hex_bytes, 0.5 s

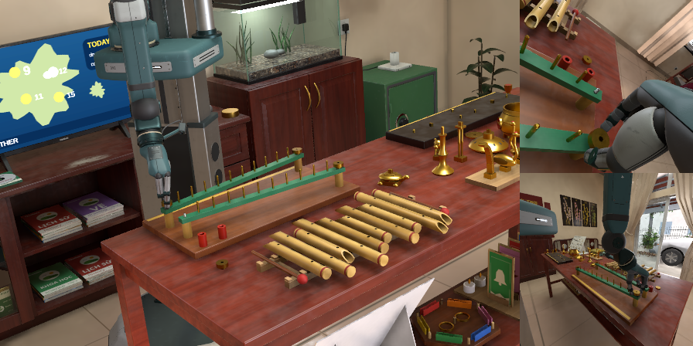R -297 678 1646, 0 100 0, 19 0 -98, 16, tips 16 26 125, 15 70 126, 6 44 70. Base. Camera 1551, -4 36 93, 100 10 0

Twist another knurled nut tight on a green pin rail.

8037FF811800800800FA073B8A07F78B97687EF800800800800800800
